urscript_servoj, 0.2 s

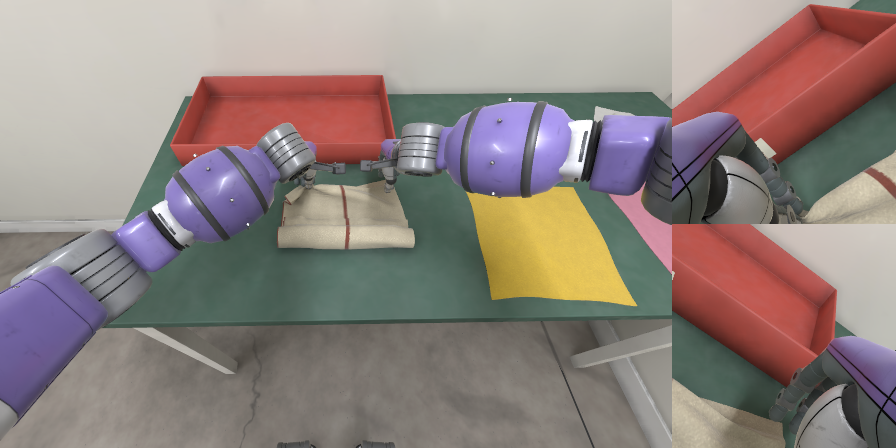R joints 99 33 -107 87 34 -51 83, 601 -114 62, 7 0 -100, 100 0 7, 31, tips 13 23 124, 23 69 128, 2 69 127, -13 69 122. L joints 67 21 -59 83 15 -69 54, 600 61 58, 7 0 -100, -100 0 -7, 0, tips 15 -40 126, 22 -53 126, 3 -44 124, -12 -47 122. Torso joints 471. Base. Head 0 55. Camera 139 0 548, 57 0 -82, 0 -100 0
servoj([1.7257, 0.5676, -1.8724, 1.5185, 0.6014, -0.8934, 1.4472]) # right
rq_move(174) # right
set_thumb([0.013, 0.023, 0.124]) # right
set_index([0.023, 0.069, 0.128]) # right
set_middle([0.002, 0.069, 0.127]) # right
set_ring([-0.013, 0.069, 0.122]) # right
servoj([1.1624, 0.3588, -1.0212, 1.4566, 0.2643, -1.2001, 0.9465]) # left
rq_move(255) # left
set_thumb([0.015, -0.040, 0.126]) # left
set_index([0.022, -0.053, 0.126]) # left
set_middle([0.003, -0.044, 0.124]) # left
set_ring([-0.012, -0.047, 0.122]) # left
set_torso([0.471])
set_base([0.000, 0.000, 0.0000])
set_head([-0.0016, 0.9612])

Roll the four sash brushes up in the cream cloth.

servoj([1.7229, 0.5307, -1.8711, 1.4287, 0.6709, -0.8545, 1.3832]) # right
rq_move(153) # right
set_thumb([0.014, 0.020, 0.124]) # right
set_index([0.023, 0.073, 0.127]) # right
set_middle([0.003, 0.073, 0.126]) # right
set_ring([-0.013, 0.073, 0.122]) # right
servoj([1.1851, 0.3184, -1.0194, 1.3462, 0.2933, -1.1560, 0.9093]) # left
set_thumb([0.021, -0.083, 0.102]) # left
set_index([0.018, -0.027, 0.114]) # left
set_middle([0.006, -0.036, 0.119]) # left
set_base([0.000, 0.000, -0.0001])
set_head([0.0011, 0.9612])
